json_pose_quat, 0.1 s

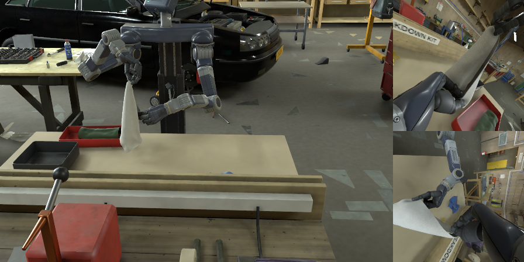R 582 -105 1195, 65 -3 -76, -16 97 -18, 0, tips 14 44 124, 25 44 124, 4 50 125, -10 43 56, -22 42 51. L 534 -93 1011, -30 -89 -34, -95 31 1, 0, tips 16 -36 125, 24 -48 125, 7 -50 126, -10 -40 66, -21 -39 59. Base. Camera 2263 274 1744, -90 -4 -43, -4 100 -1
{"right": {"position": [0.582, -0.105, 1.195], "rotation": [0.345, -0.106, 0.931, -0.056], "gripper": 0.000, "thumb": [0.014, 0.044, 0.124], "index": [0.025, 0.044, 0.124], "middle": [0.004, 0.050, 0.125], "ring": [-0.010, 0.043, 0.056], "little": [-0.022, 0.042, 0.051]}, "left": {"position": [0.534, -0.093, 1.011], "rotation": [0.467, 0.481, -0.663, 0.334], "gripper": 0.000, "thumb": [0.016, -0.036, 0.125], "index": [0.024, -0.048, 0.125], "middle": [0.007, -0.050, 0.126], "ring": [-0.010, -0.040, 0.066], "little": [-0.021, -0.039, 0.059]}, "base": [0.000, 0.000, 0.000]}

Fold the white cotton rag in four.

{"right": {"thumb": [0.019, 0.071, 0.110], "index": [0.019, 0.035, 0.119], "middle": [0.005, 0.038, 0.117], "ring": [-0.010, 0.042, 0.056]}, "left": {"thumb": [0.019, -0.067, 0.112], "index": [0.019, -0.035, 0.119], "middle": [0.005, -0.035, 0.118], "ring": [-0.010, -0.040, 0.063], "little": [-0.020, -0.039, 0.056]}}
